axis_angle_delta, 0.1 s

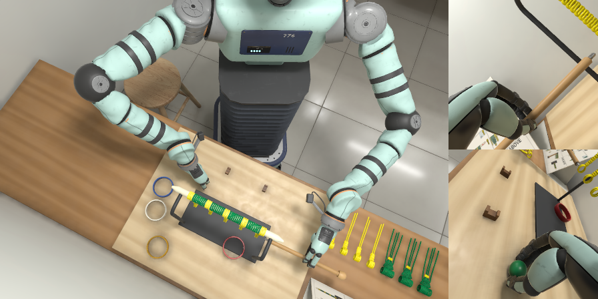R 417 -219 824, -14 -9 -99, 81 57 -17, 23, tips 12 21 105, 18 57 105, 3 56 105. L 675 105 936, 50 -23 -83, -76 34 -55, 7, tips 13 -31 104, 18 -50 106, 4 -51 105. Base. Camera 659 -131 1895, -30 -1 -95, -1 100 0

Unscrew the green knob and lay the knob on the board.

right rotation: 0.28 0.69 0.66 0.1; gripper: 3.1; thumb: 0.0 -0.6 0.0; index: 0.0 0.6 0.0; middle: 0.0 0.6 0.0
left position: 0.0 0.0 0.0; gripper: 0.0; thumb: 0.1 -1.5 -0.6; index: -0.2 0.9 -0.3; middle: 0.0 0.5 -0.2
base: 0.0 0.0 0.0
